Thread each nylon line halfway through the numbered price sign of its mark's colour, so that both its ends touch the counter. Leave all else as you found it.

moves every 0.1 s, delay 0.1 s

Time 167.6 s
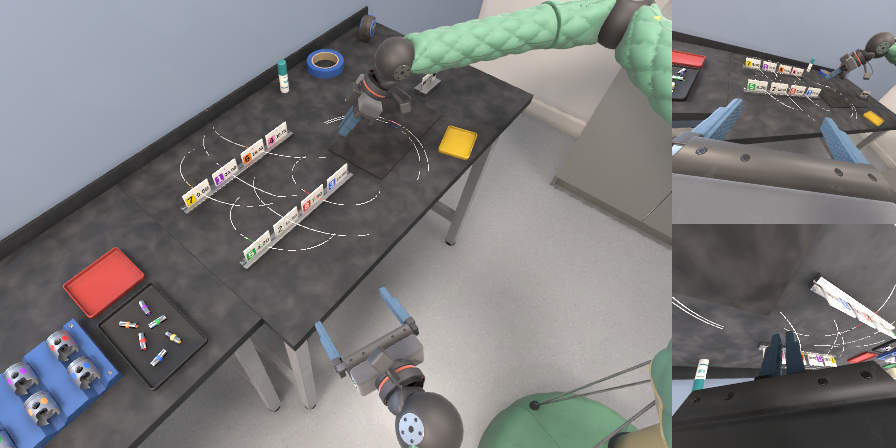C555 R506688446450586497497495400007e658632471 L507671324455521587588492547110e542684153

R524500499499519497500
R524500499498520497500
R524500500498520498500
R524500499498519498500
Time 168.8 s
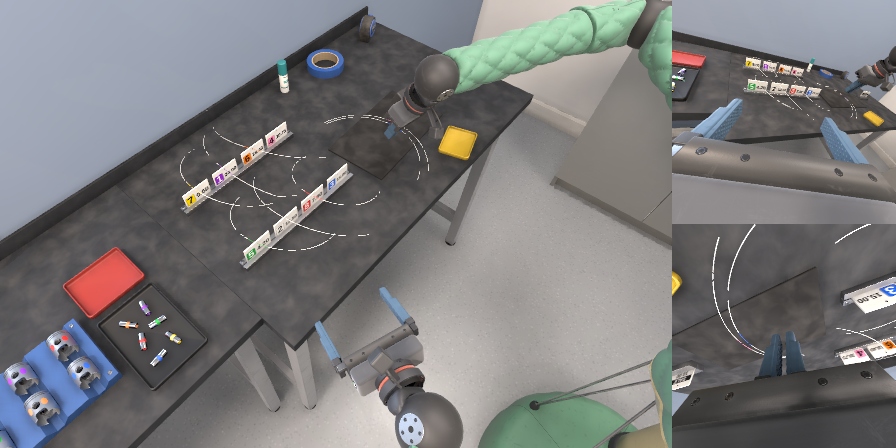C555 R536690446471592526422493438007e672632471 L507671324455521587588492547110e542684153

R525501497498520497500
R525504498499519497500
R526508498499520497500
R526514498498520497500
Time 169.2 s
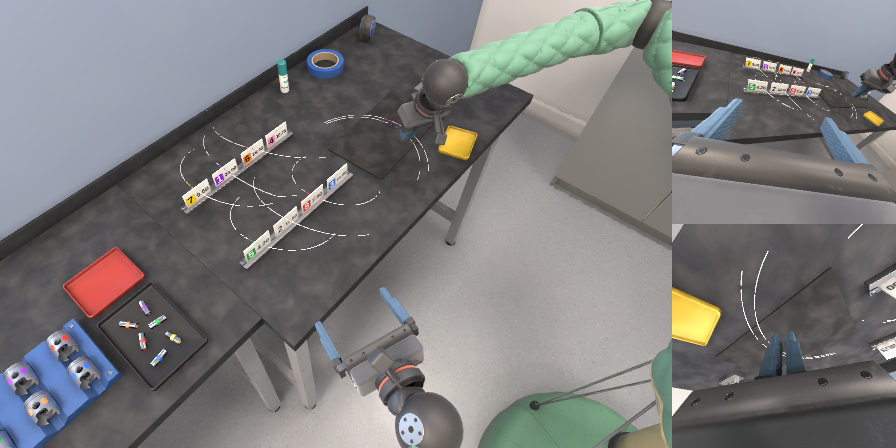C555 R546692446482594530408495462007e674632471 L507671324455521587588492547110e542684153

R526518498498520497500
R524520498498518497500
R521519498498516497500
R515514498499512498500
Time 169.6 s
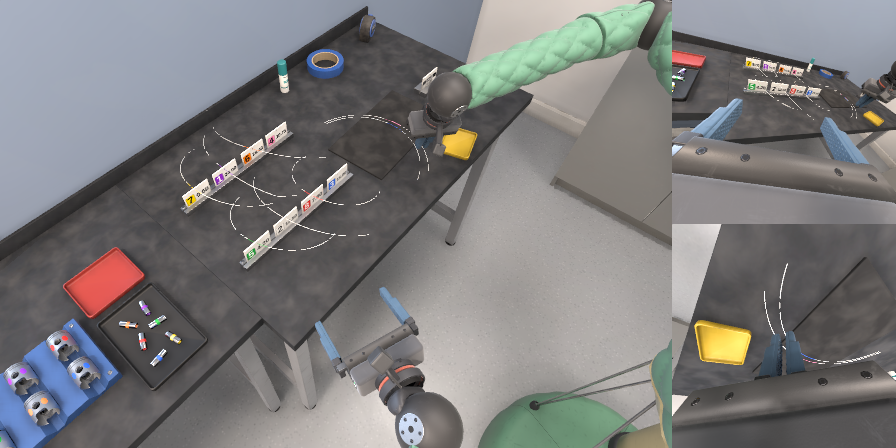C555 R555701445494595531401498487007e676633471 L507671324455521587588492547110e542684153

R510508498500508499500
R506503498500504499500
hold
hold
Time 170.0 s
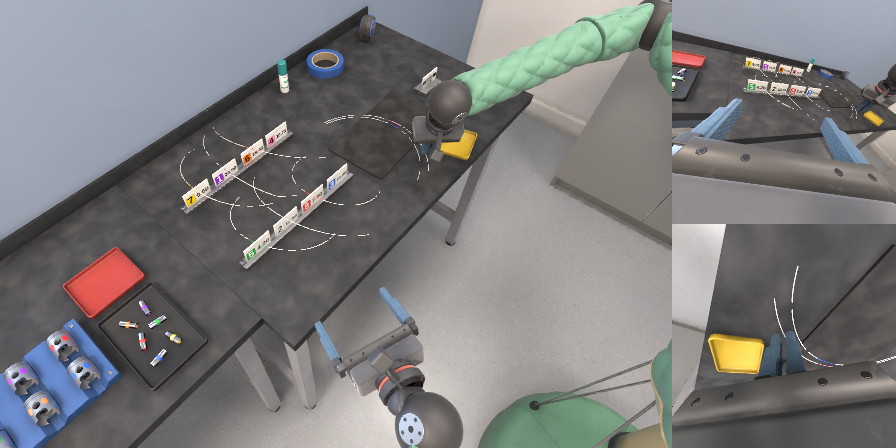C555 R558704445498595531400500495007e677633471 L507671324455521587588492547110e542684153

hold
R501502500500498500500
R502506501500497500500
R502509501500497500500
R502509500500497501500
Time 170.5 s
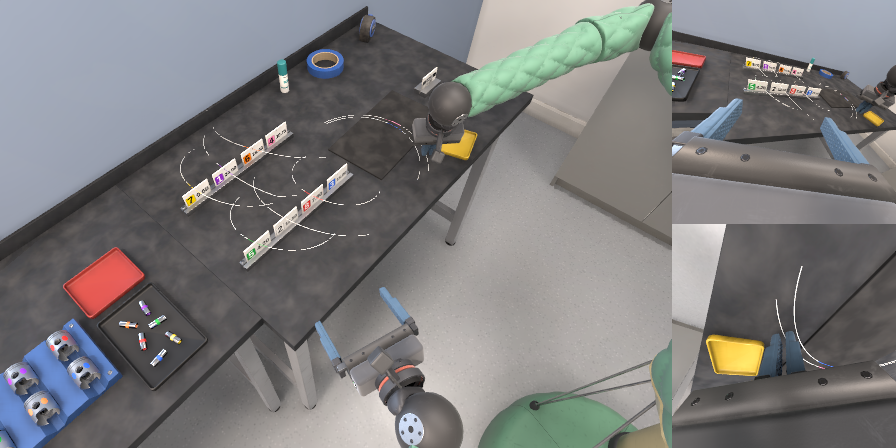C555 R558706446497595530400500491007e677633471 L507671324455521587588492547110e542684153

R501507500
R501503500
R501500499
hold
